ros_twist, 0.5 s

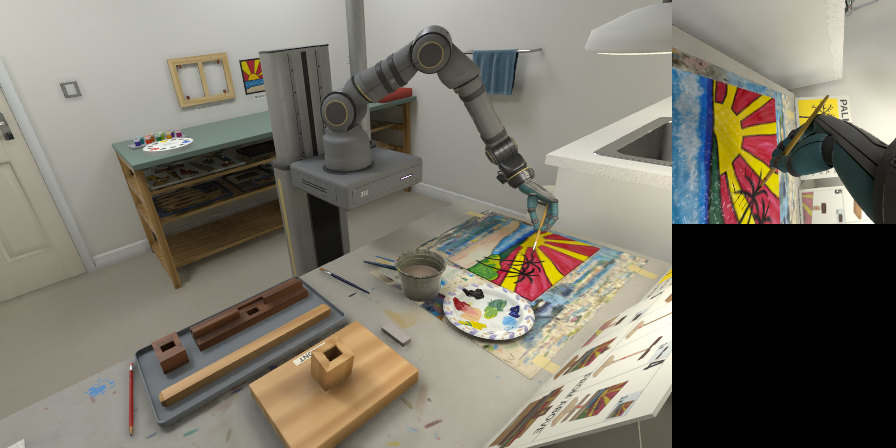R 497 255 68, 24 -40 -88, 85 52 0, 0, tips 13 35 105, 17 45 105, 3 46 106. Base. Camera 895 -626 551, -74 50 -45, 59 80 -10

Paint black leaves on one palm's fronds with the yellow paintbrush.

twist: {linear: {x: 0.000, y: 0.002, z: -0.011}, angular: {x: 0.00, y: 0.00, z: 0.00}}
gripper: {position: 0.000}
thumb: {thumb_x: 0.000, thumb_y: 0.000, thumb_z: 0.000}
index: {index_x: 0.000, index_y: 0.000, index_z: 0.000}
middle: {middle_x: 0.000, middle_y: 0.000, middle_z: 0.000}
cmd_vel: {linear: {x: 0.000, y: 0.000}, angular: {z: 0.000}}
